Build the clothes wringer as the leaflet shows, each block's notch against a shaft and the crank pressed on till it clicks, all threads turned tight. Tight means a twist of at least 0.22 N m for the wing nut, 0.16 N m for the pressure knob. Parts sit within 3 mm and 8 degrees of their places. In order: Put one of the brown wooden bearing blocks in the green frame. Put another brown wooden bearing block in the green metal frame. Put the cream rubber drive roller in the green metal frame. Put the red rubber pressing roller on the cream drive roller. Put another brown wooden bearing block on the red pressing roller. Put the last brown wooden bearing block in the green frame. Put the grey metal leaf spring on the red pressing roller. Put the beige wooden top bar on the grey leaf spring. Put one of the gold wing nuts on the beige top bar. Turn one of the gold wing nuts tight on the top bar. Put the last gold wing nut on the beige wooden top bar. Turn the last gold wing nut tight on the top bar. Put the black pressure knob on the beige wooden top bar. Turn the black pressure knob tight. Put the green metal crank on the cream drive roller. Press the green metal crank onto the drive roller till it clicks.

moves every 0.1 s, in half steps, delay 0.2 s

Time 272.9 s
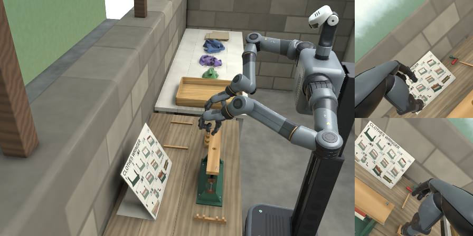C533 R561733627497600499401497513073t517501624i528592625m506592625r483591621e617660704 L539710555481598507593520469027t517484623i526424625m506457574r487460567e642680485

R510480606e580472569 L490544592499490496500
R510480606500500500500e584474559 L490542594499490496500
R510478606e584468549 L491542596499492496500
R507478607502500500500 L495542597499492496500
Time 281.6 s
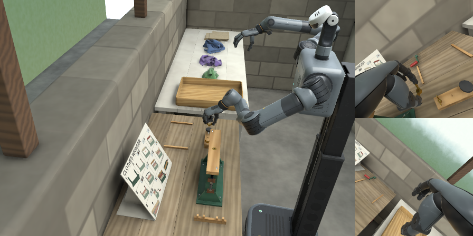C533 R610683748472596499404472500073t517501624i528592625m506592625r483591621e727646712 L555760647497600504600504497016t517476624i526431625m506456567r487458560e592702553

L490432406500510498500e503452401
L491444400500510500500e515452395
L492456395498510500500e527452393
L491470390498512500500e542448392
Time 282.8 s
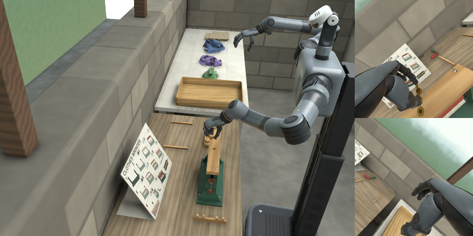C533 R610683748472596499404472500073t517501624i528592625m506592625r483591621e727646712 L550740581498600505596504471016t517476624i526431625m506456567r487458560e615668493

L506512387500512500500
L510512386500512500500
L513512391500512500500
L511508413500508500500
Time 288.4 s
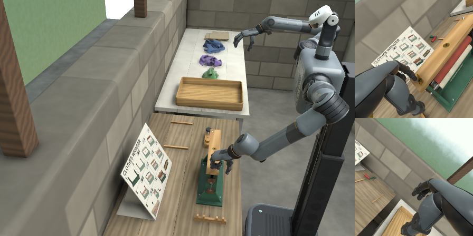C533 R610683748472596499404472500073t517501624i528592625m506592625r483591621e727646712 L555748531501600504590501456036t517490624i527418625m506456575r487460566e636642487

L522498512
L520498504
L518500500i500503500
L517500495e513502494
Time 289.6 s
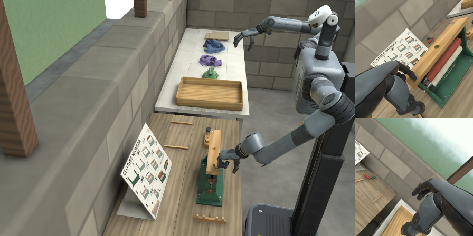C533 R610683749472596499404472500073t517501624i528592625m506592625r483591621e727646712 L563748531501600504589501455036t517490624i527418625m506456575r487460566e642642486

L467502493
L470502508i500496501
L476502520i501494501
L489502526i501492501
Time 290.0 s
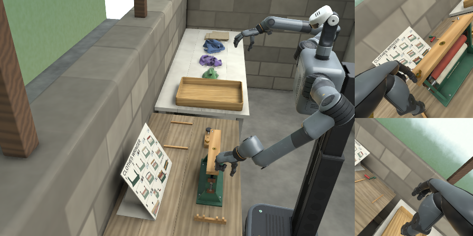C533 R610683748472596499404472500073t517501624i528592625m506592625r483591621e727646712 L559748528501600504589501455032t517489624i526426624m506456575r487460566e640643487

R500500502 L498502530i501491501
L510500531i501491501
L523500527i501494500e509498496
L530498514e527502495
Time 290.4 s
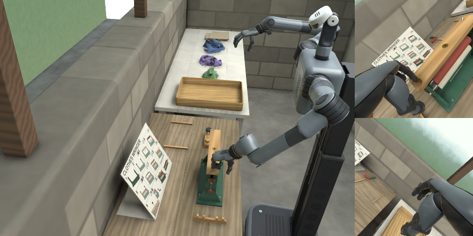C533 R610683748472596499404472500073t517501624i528592625m506592625r483591621e727646712 L556749532500600504590502456034t517489624i526421625m506456575r487460566e635643487

L539504498e531502496
R502498498 L531500486i500503500e527498497
L521502476i500505500e523498496
L508502471i500506500
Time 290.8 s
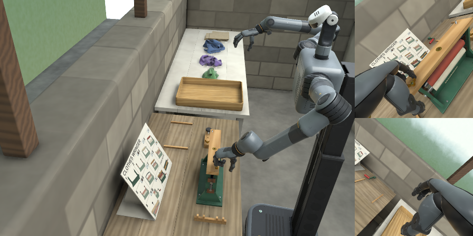C533 R610683749472596499404472500073t517501624i528592625m506592625r483591621e727646712 L561748535500600504590501456039t517489624i527412625m506456575r487460566e639642487

L498502469i499508500
L486502467i499509500
R499498496 L474502464i499511500
R496496491 L464504466i499511499
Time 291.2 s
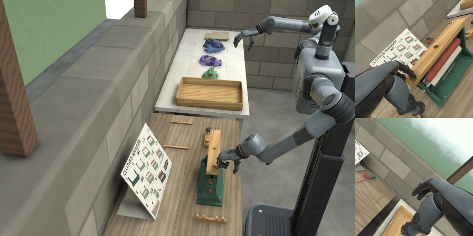C533 R610683749472596499404472500073t517501624i528592625m506592625r483591621e727646712 L564749532501600505589501454039t517490624i527412625m506456575r487460566e642642486

L459504471
L466506497
L476502520i500497501
R502504509 L489500535i501494501
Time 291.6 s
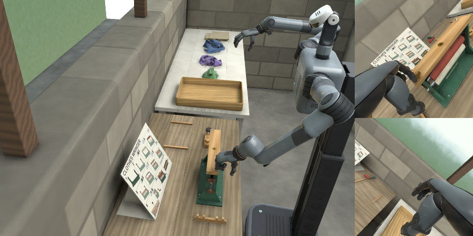C533 R610683748472596499404472500073t517501624i528592625m506592625r483591621e727645713 L559749528501600504589501454032t517490624i526426624m506456575r487460566e639643487

L501500539i501493501
R503500505 L514500533i501492501
L526502523i501493501
L529500510
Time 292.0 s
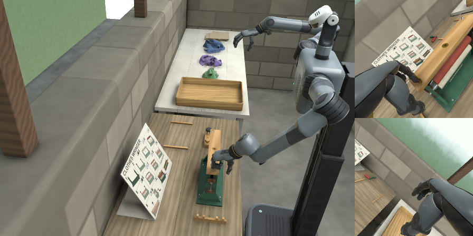C533 R610683748472596499404472500073t517501624i528592625m506592625r483591621e727646713 L556749532500600504590501456033t517489624i526423624m506456575r487460566e635642487

L531500498
R500500498 L527500485
R500500498 L521500478i500505500
L508502471i499507499
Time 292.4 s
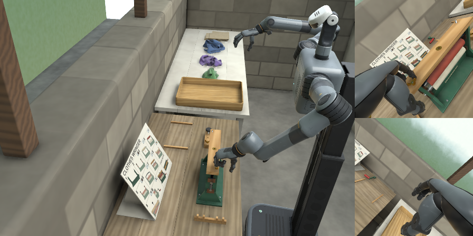C533 R610683748472596499404472500073t517501624i528592625m506592625r483591621e727646712 L561749535500600504590502456038t517489624i527413625m506456575r487460566e639643487

L496502469i499509499
R498498498 L484504466i499510499
L472502464i499511500
L463504468i499508500
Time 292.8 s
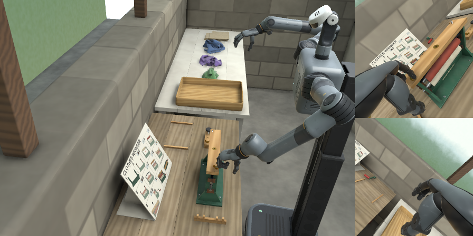C533 R611683749472596499404472500073t517501624i528592625m506592625r483591621e728646712 L563749532501600505589501454039t517490624i527412625m506456575r487460566e642643486

L465504493i500501500
L472502509i500496501
R501502504 L482500521i501494501
R503504507 L491498527i501493501
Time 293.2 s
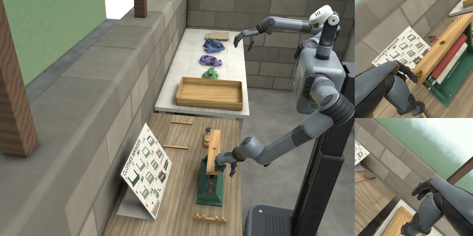C533 R610683748472596499404472500073t517501624i528592625m506592625r483591621e727645713 L558749527501600504589501455032t517490624i526425624m506456575r487460566e639643487

R503502505 L497500528i501493500
L506502530i501493500
L515502525
L525500519
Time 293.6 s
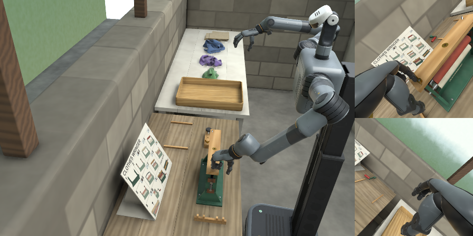C533 R610683748472596499404472500073t517501624i528592625m506592625r483591621e727646712 L556749532501600503590501456034t517489624i526421625m506456575r487460566e635642488

L529498508
R502500502 L531498496e525498497
L527498485i500503500e525496499
L517500475i500505500e523500496
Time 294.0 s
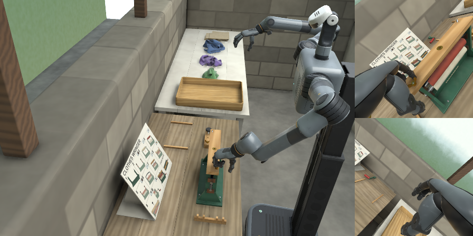C533 R610683748472596499404472500073t517501624i528592625m506592625r483591621e727646712 L560749535500600504590501456038t517489624i527414625m506456575r487460566e637642487

L506502471i499508500e519506496
L494502468i499509500
R498498498 L482502466i499511500
R497498493 L470502466i499512500
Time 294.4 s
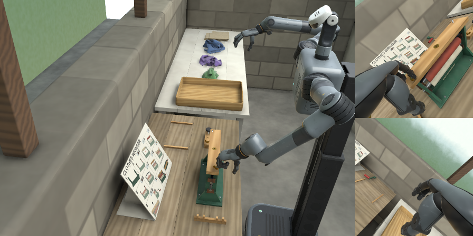C533 R610683749472596499404472500073t517501624i528592625m506592625r483591621e727646712 L563749532501600504589501454040t517490624i527411625m506456575r487460566e642642486

L461504468498492502500i499511499
R493496486 L458504477i500506499
L475504505i500500499
R500502502 L484500519i501495501
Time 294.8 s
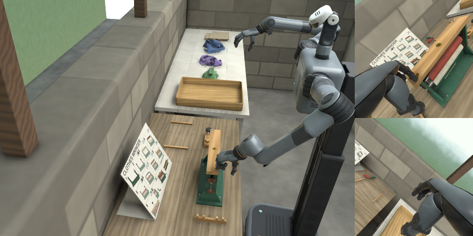C533 R611684749472596499404472500073t517501624i528592625m506592625r483591621e727646712 L560749529501600504589501454034t517490624i526423625m506456575r487460566e639643487

R506504511 L491498527i501492501
R506502509 L494498529i501492501
R504500503 L500500522i501492501
L504502513500502500500i501492501
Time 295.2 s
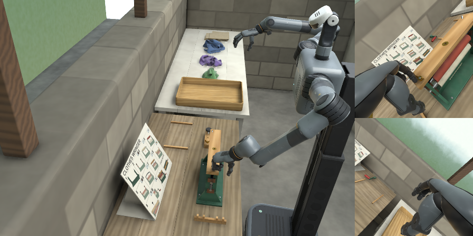C533 R610683748472596499404472500073t517501624i528592625m506592625r483591621e727646712 L556749530501600504590501456033t517489624i526425624m506456575r487460566e636643487

hold
Li500496500
R500500502
R498500502 L503498505
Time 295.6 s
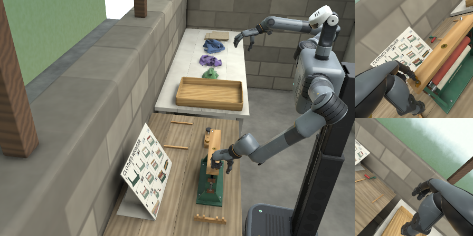C533 R610683748472596499404472500073t517501624i528592625m506592625r483591621e727646712 L556749533501600504590501456037t517489624i527417625m506456575r487460566e635643488

Li500500499
hold
Li500501500
L505498505i500502500
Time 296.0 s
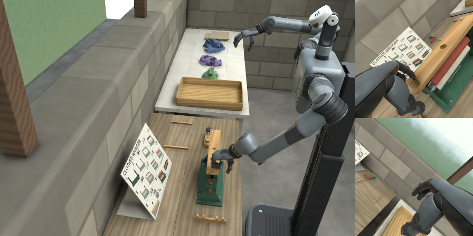C533 R610683748472596499404472500073t517501624i528592625m506592625r483591621e727646712 L556749533501600504590501456037t517490624i527415625m506456575r487460566e635643488

L508498510
L510498510i500503500
L511498508502500500500
L513498509i500503500
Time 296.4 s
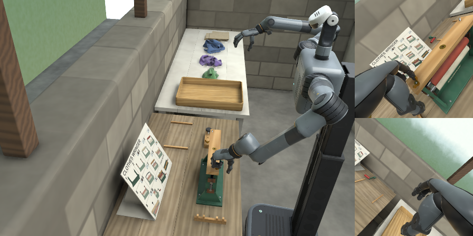C533 R610683748472596499404472500073t517501624i528592625m506592625r483591621e727646712 L557749534501600504590501456037t517490624i527416625m506456575r487460566e635643488

L515498507
L517498507i500504500
L502498502500500500500i500506500
hold
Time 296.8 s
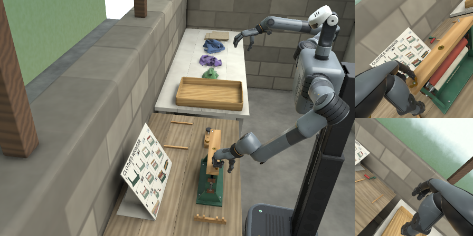C533 R610683748472596499404472500073t517501624i528592625m506592625r483591621e727646712 L558749534500600504590502456038t517490624i527415625m506456575r487460566e637643487

Li499507500
hold
hold
Li500506500
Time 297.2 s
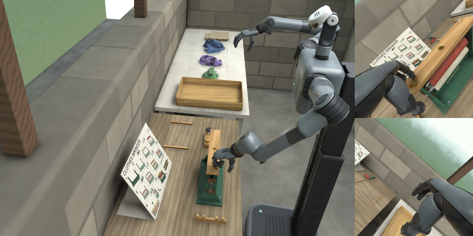C533 R610683748472596499404472500073t517501624i528592625m506592625r483591621e727646712 L558749535500600504590502457037t517490624i527417625m506456575r487460566e636643487

Lt500499500i500502500
L500498502500498500500t500493500i500501500
L495500503500494502500t500490500i500500499
L491500502502492502500t500490500i500500499
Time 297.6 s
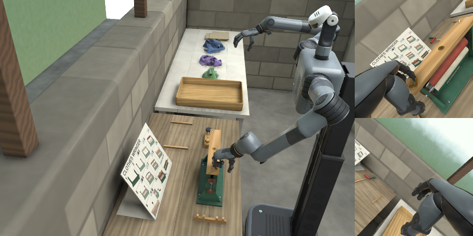C533 R610683748472596499404472500073t517501624i528592625m506592625r483591621e727646712 L558749535500600504590502457036t517489624i527417625m506456575r487460566e636643487

L489500502502492502500t500490500i500499500
L489500504502494502500t499491500
L489500504502494502500t500491500
L491502502502494500500t500500499i500506500
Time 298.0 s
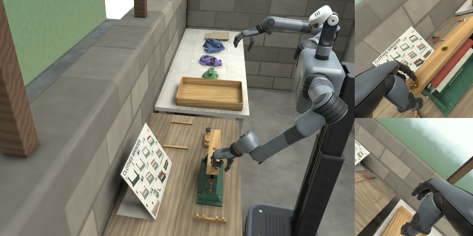C533 R610683748472596499404472500073t517501624i528592625m506592625r483591621e727646712 L557749535499600505592503461026t517479624i527418624m506456575r487460566e634643488

L493500503500494500500t501491497i499517498m500500498r500500498
L494500501500494502500t500498500i500504500m500500501r500500501
L493498503500494502500t500499500i500504500m500500501r500500501
L494500501500494500500t499502501i499505501m500500501
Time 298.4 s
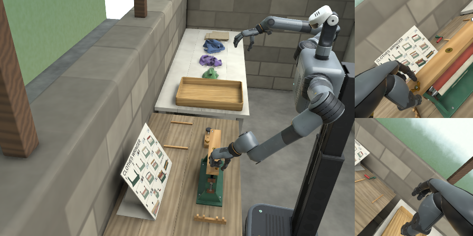C533 R610683748472596499404472500073t517501624i528592625m506592625r483591621e727646712 L555750536498600505594503466016t517472623i526424625m506456574r487460566e632643488

L495500503t500499500i499511500
Li499511500
L500500500t501491498i500508498m500500499r500500499
Lt502479493i499517493m500500497r500500497
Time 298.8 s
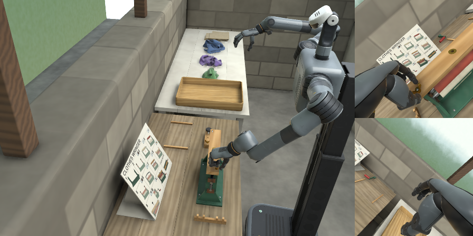C533 R610683748472596499404472500073t517501624i528592625m506592625r483591621e727646712 L553749536498600505595504469010t517470623i525432625m506456575r487460567e631643489

Lt500502500i500501500m500501500r500501500
Lt500503501i500502500m500500499r500500499
Lt500504501i500502500m500500499r500500499
Lm500500498
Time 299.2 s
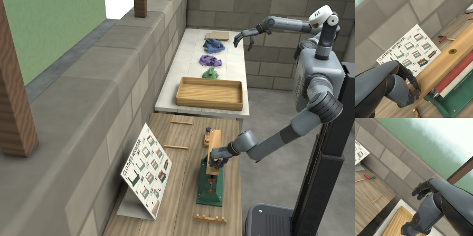C533 R610683748472596499404472500073t517501624i528592625m506592625r483591621e727646712 L553749536497600505595504469000t518461621i525442623m506456573r487460565e631643489

Lt500499500m500500498r500500498
Lt500499500i500502500m500500498
Le505506495
Lr500499499
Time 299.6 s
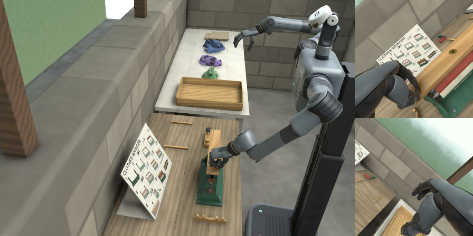C533 R610683748472596499404472500073t517501624i528592625m506592625r483591621e727646712 L553749537497600505595504469000t517465622i525442623m506456572r487460564e631643489

Lt500498500i500503500m500500499
Lr500499499
Lm500500498r500500499e503508494
Li500503499m500500498r500500498
